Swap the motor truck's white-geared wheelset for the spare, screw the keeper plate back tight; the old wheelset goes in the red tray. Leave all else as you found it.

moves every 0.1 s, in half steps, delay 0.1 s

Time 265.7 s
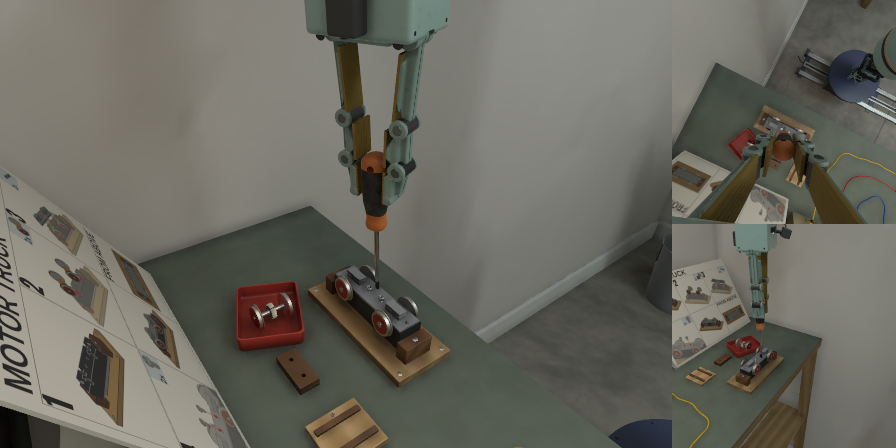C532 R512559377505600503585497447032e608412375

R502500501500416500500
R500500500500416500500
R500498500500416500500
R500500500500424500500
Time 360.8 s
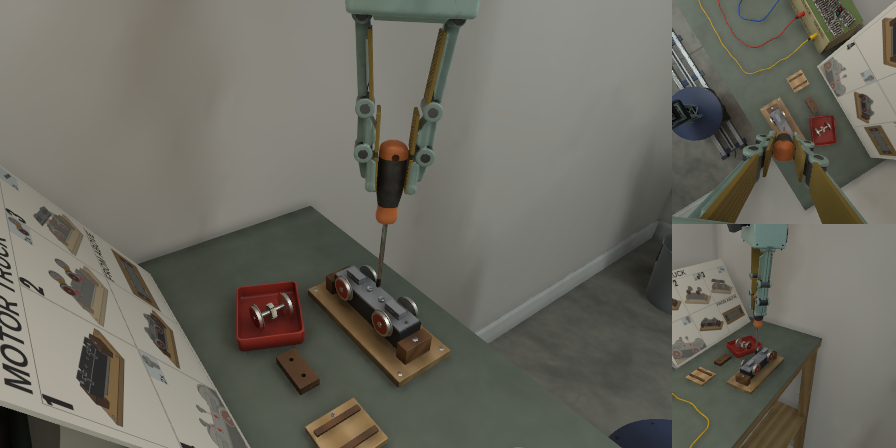C532 R516554376493600494401494510032e618406377

R514508554476520527500
R510516546479518520500
R511518544480518518500
R512518542480516518500
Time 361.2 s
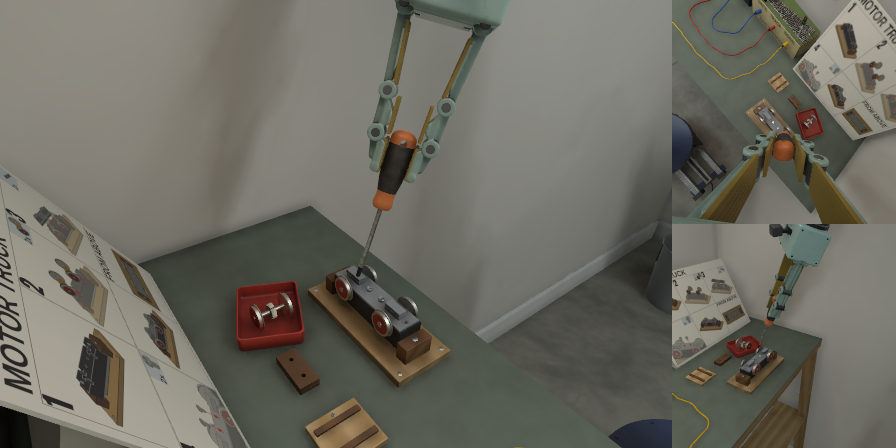C532 R520557388469592477407477530032e631399390

R510520538481514516500
R507520536483512515500
R505522535481512514500
R505524535480512515500
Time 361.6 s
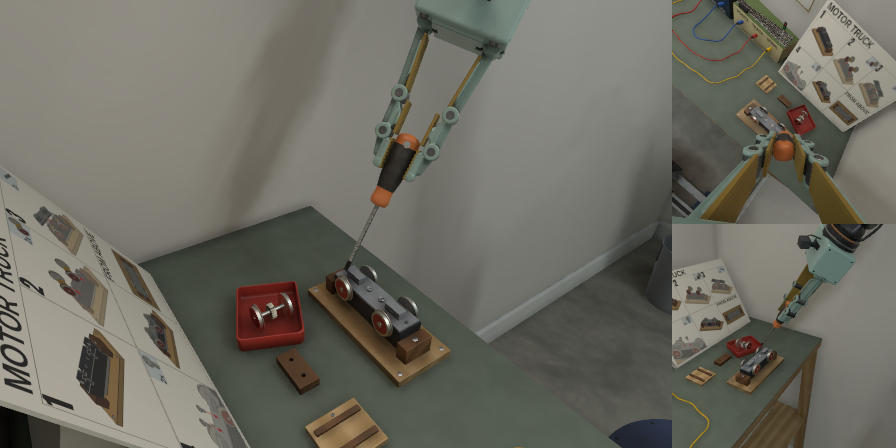C532 R521561395458585469413472540032e632400397

R504528537477514516500
R504534539473514518500
R502538543469514520500
R501540544467514519500
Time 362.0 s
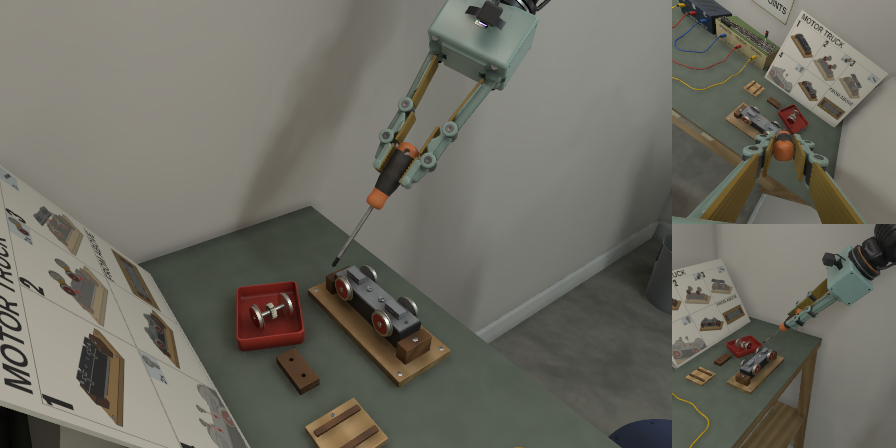C532 R522567403444573460422470554032e627404409

R499542543467514519500
R496546541467512519500
R494548540466510518500
R492548536466510518500
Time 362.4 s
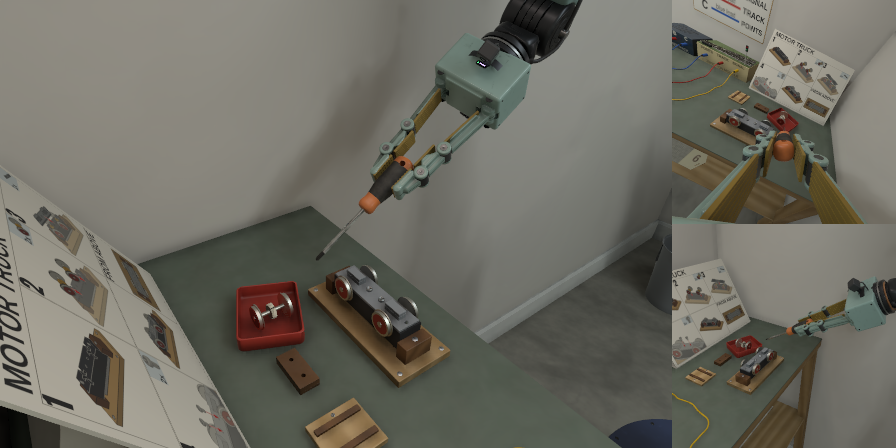C532 R522576412431553451432475568032e616418429

R492548533467508516500
R491548530467508516500
R489548529467506516500
R485548529467504516500
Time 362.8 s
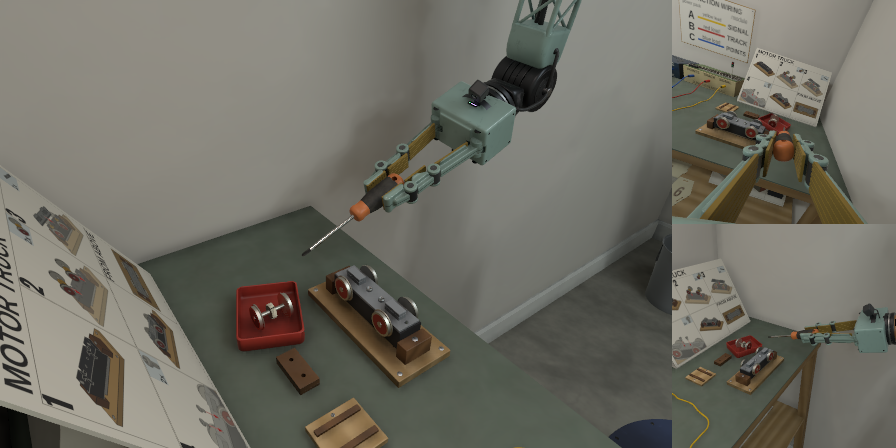C532 R520586419423533445438485577032e604440450

R485550526468504514500
R485554526470504516500
R488564521474504513500
R490572515482502509500
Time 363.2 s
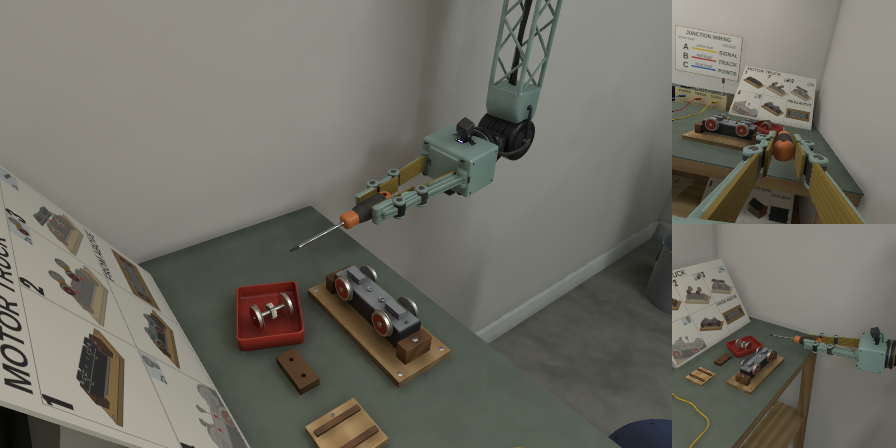C532 R516599426420510441441498580032e591474470

R494562505489502505500
R498548499
R501532498
R501522498
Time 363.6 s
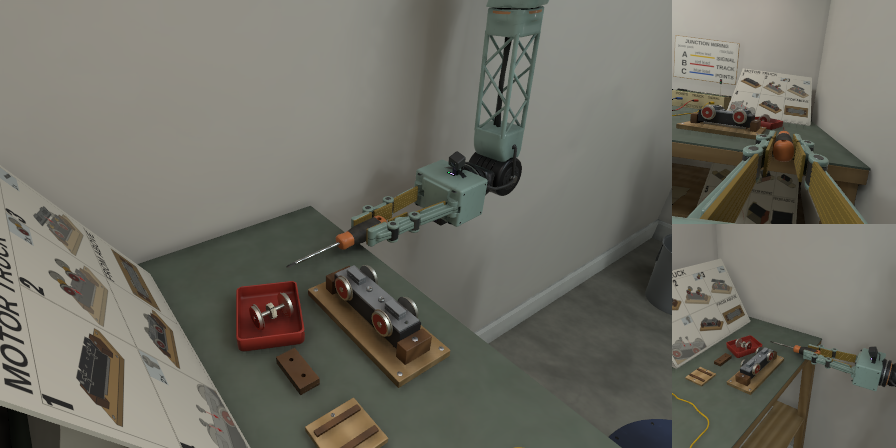C532 R515610426419504441441500581032e587487474

R500512500
hold
hold
R500500500500500500500
hold
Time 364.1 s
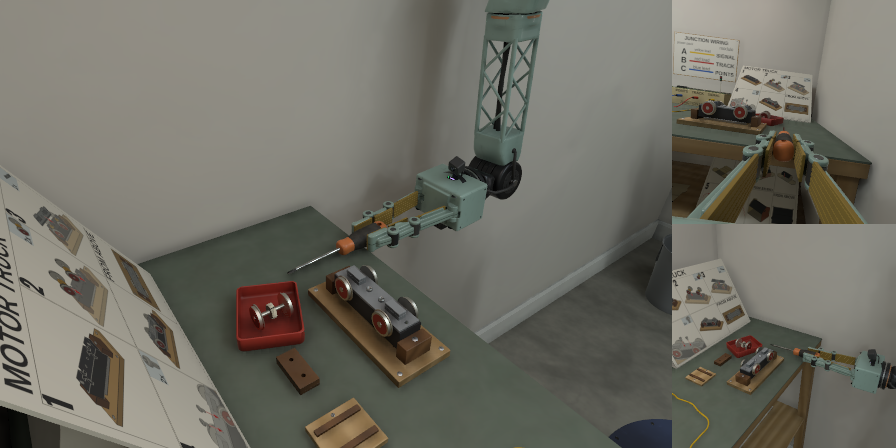C532 R516611426419505441441500581032e586489474

hold
hold
R500500500500500500533
hold
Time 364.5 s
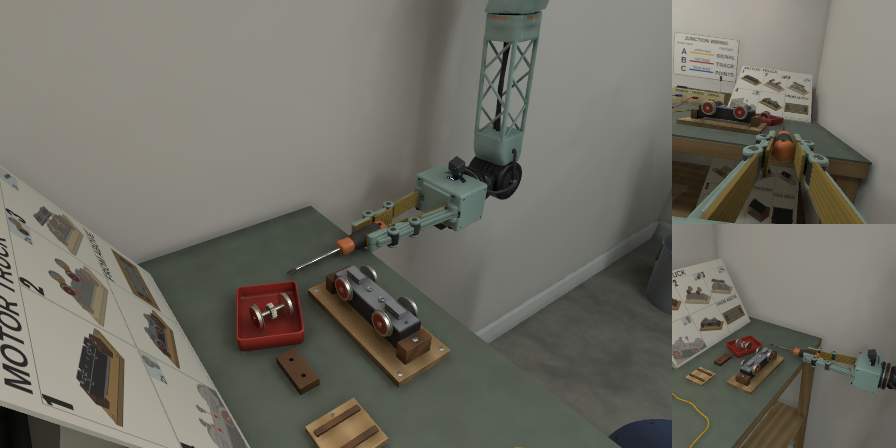C532 R516611426419505441441500581032e586490474

hold
hold
hold
hold
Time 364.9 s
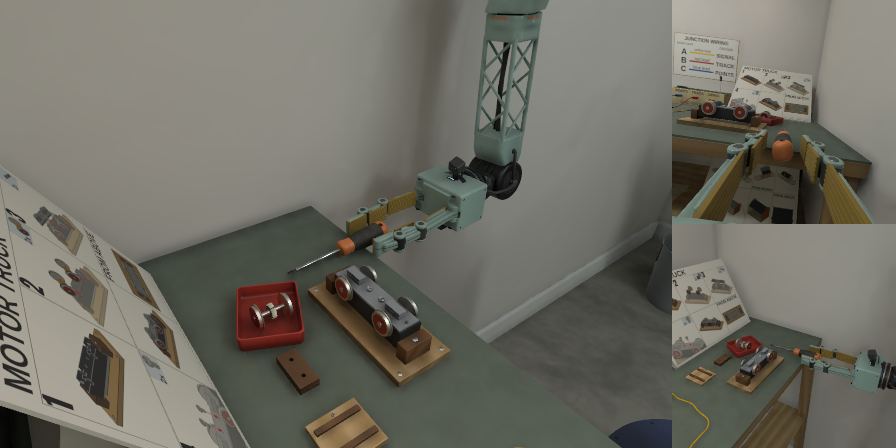C532 R516611426419505441441500581065e586490474

R502498501501500498500
R507492507508500489500
R514486512518502478500
R513482509523502470500
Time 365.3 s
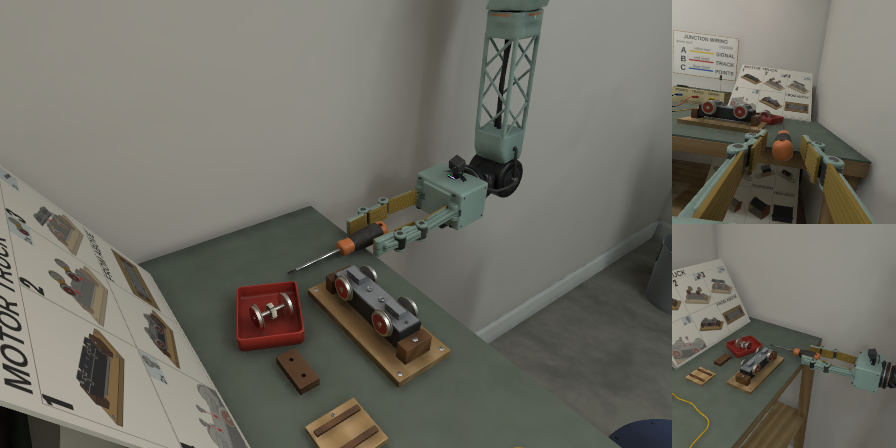C532 R517611427419510442442500581065e589481473

R504486501525500464500
R498486496527498461500
R493486495530498457500
R492486494531500456500
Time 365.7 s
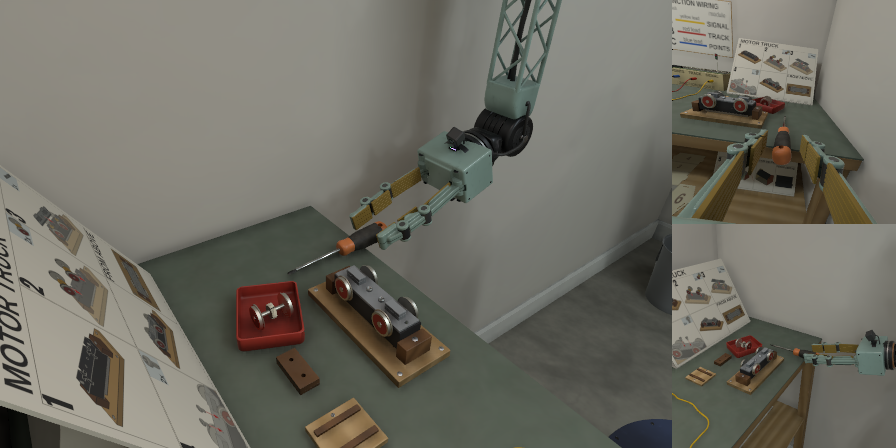C532 R518608428424535446442500581065e595461464

R490488493534500455500
R491488492534500455500
R490488493534500455500
R493492495529502462500
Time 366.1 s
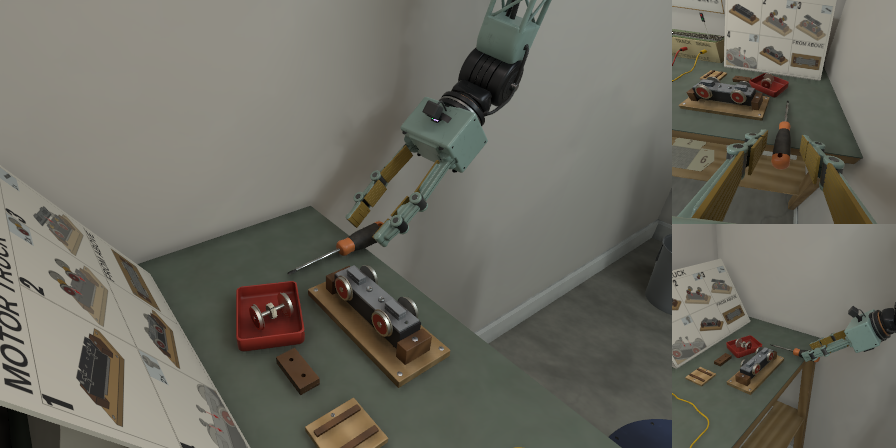C532 R516605426440566456441501581065e600438443

R492496497523502470500
R495500497520500475500
R493498495518500478500
R495498497518500478500
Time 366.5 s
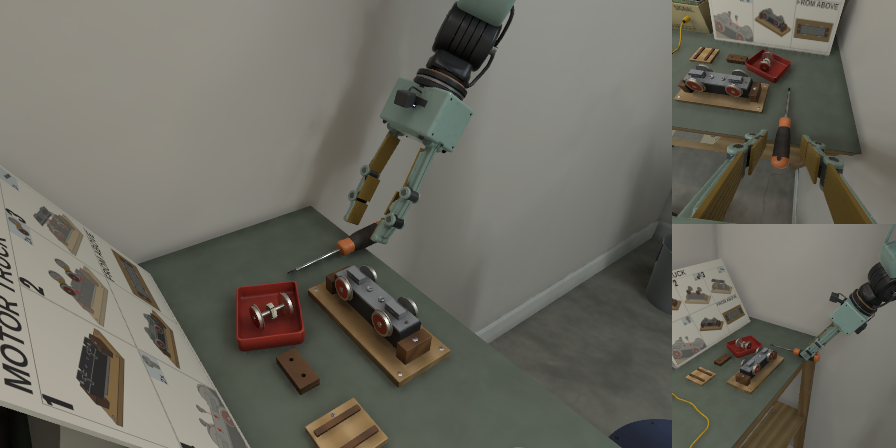C532 R515604426459586470442501581065e601428425

R497500498518500478500
R495500497515500479500
R496498495514500480500
R498500496515500481500
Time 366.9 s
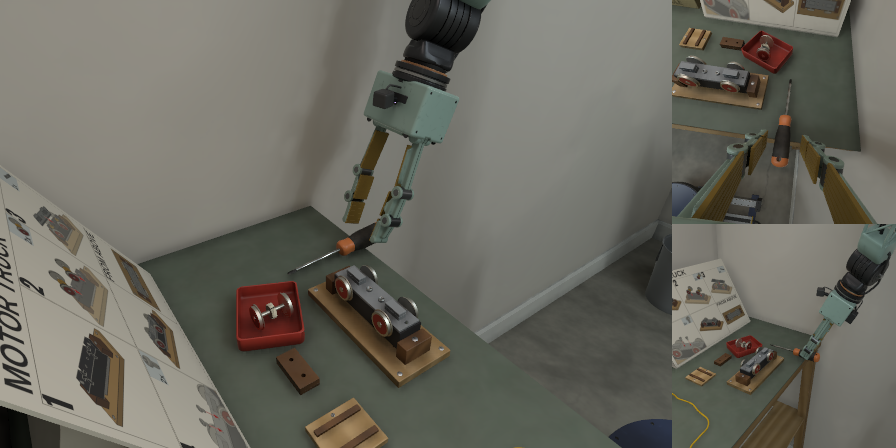C532 R514604425471593478442501581065e599427419

R498500496516500480500
R498500496516500477500
R496500495518500474500
R498500496519500472500
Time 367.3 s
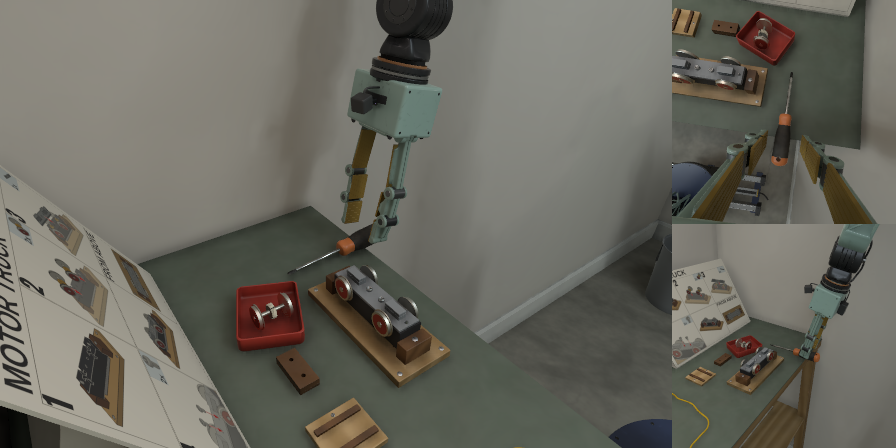C532 R513603425484598488442500581065e596428412

R496500495522500472500
R495500497526500467500
R495500494532500457500
R493502493537500450500
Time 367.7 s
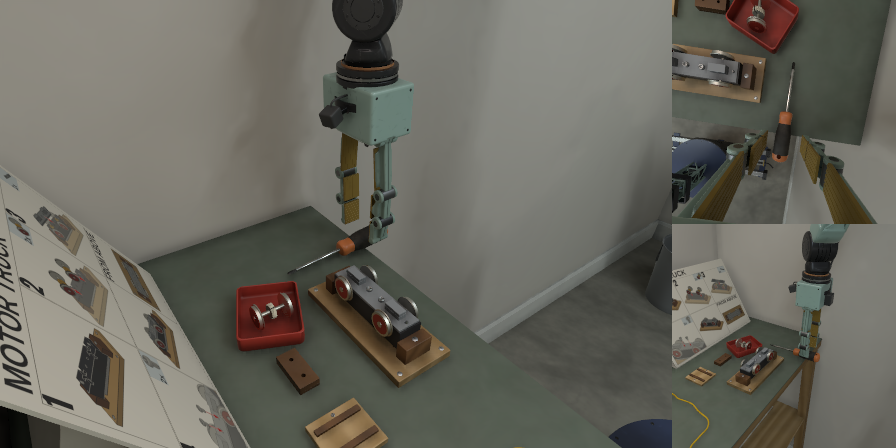C532 R512602424505600503442500581065e587433403

R491500492538500449500
R493500493535500454500
R495502494528500463500
R499502494520500475500
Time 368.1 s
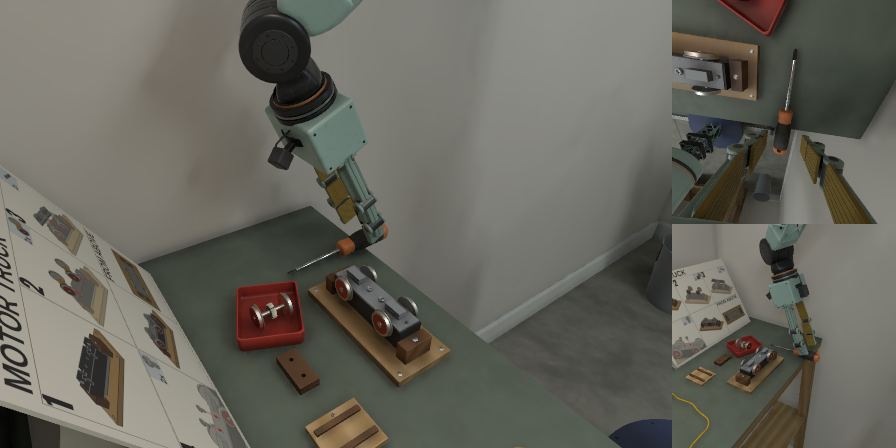C532 R510602423537589526442500582065e570452391

hold
hold
hold
hold
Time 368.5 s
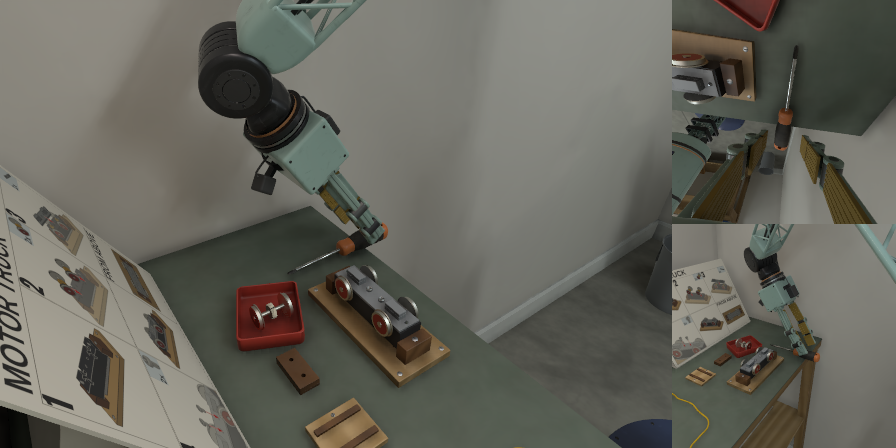C532 R509602422546582533442499582065e564461387

hold
hold
hold
R501512496498500499500
R500524493498502499500
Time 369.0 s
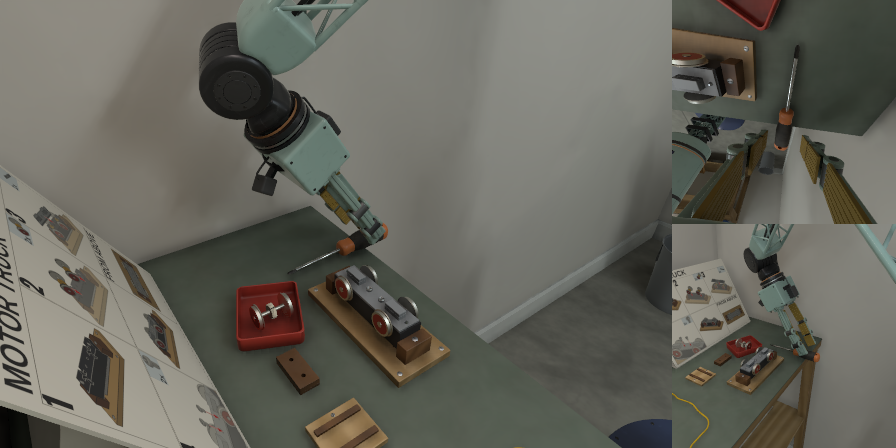C532 R509602422546582533442500582065e564461387

R499530494
R499524497
R500514500500500500500
hold
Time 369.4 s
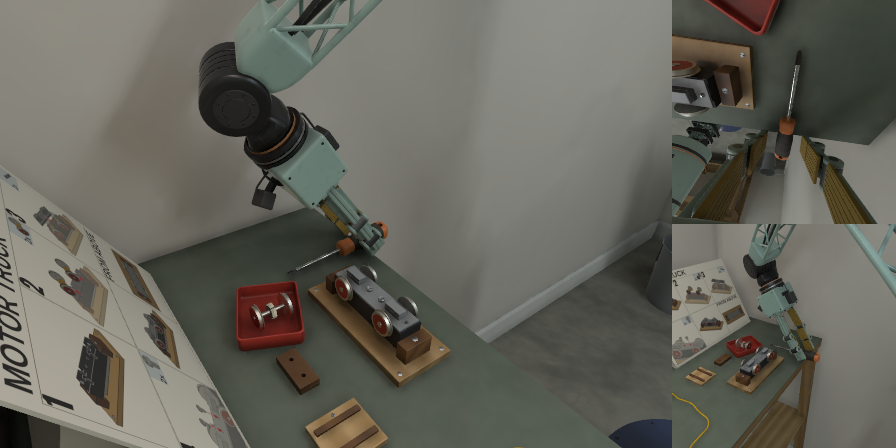C532 R509608421548582533443500582065e561465387

hold
R500500500500500500460
R500500500500500500460
R500500500500500500460
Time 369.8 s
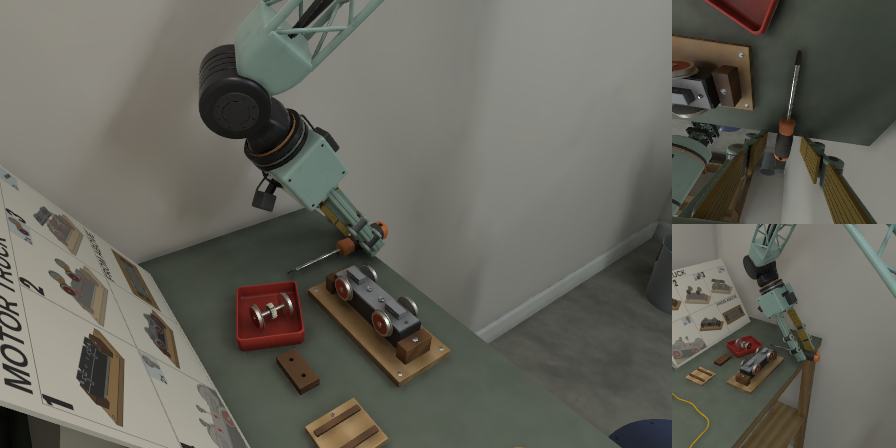C532 R509608421548582533443500582065e561465387

R500498500500500500460
R498500499500500500460
R500500500500500500465
hold
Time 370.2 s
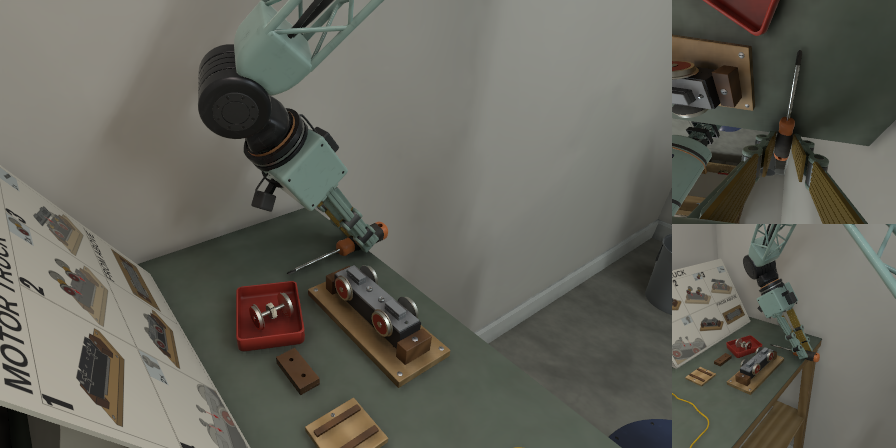C532 R509608421548582533443500582032e561465387

hold
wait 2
R500482500
R499460497497498501500
R496442492487490501500
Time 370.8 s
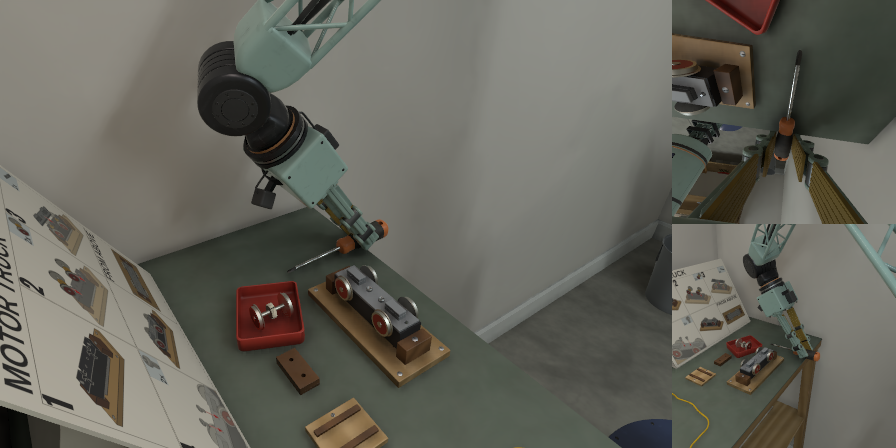C532 R509605421548582533443501582032e562465387

R494438488476480503500
R489452480461468504500
R487470474451460505500
R485484473447456507500
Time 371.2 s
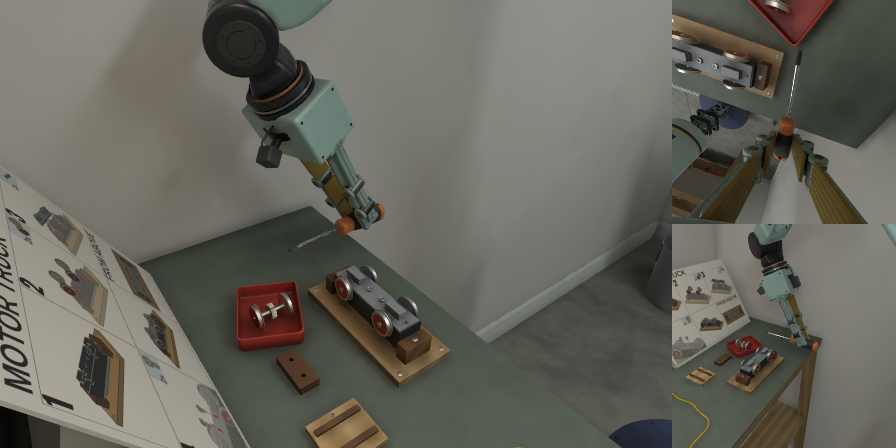C532 R508594418540589523428515568032e569453388

R484486474447454510500
R483486476450452516500
R477486477452450520500
R478486480455450522500
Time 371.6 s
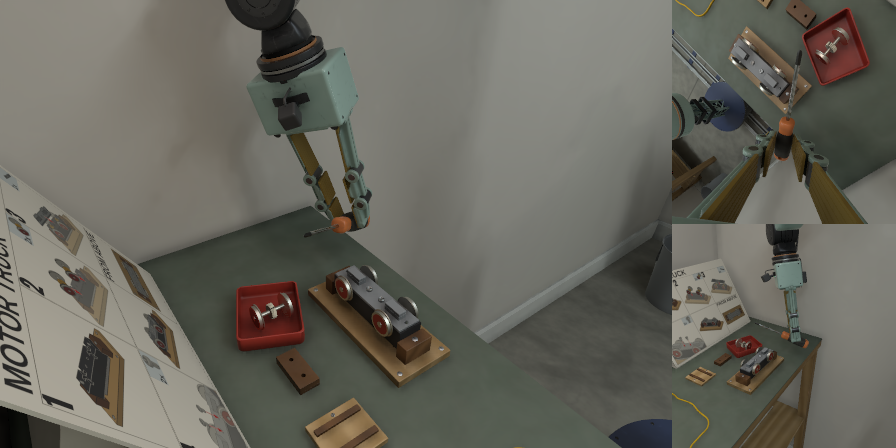C532 R503591412527596500407526524032e577443396

R478490480460450523500
R477492481465450527500
R475492483469452530500
R475492487473452532500
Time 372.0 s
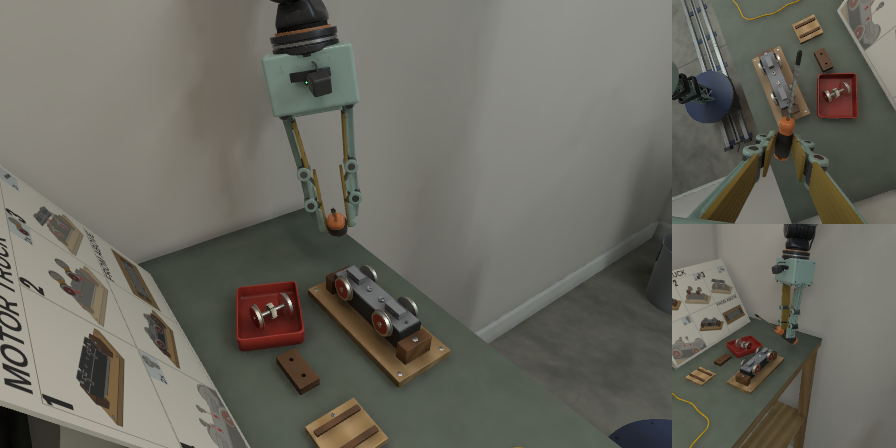C532 R498589407512598483402509483032e582438402

R475496487476452534500
R471496489479454537500
R470498491484454537500
R469500493488454538500
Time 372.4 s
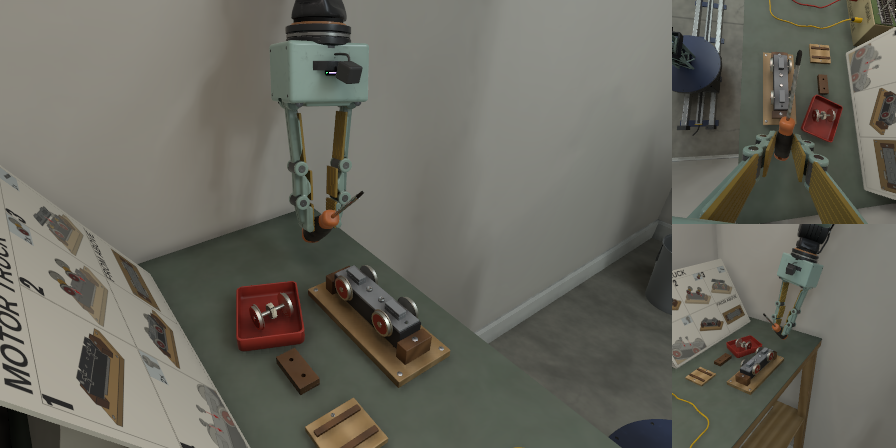C532 R493588405498596472413484454032e585436405

R469502493493456539500
R468500497497456539500
R468504497500458539500
R465506498504460539500
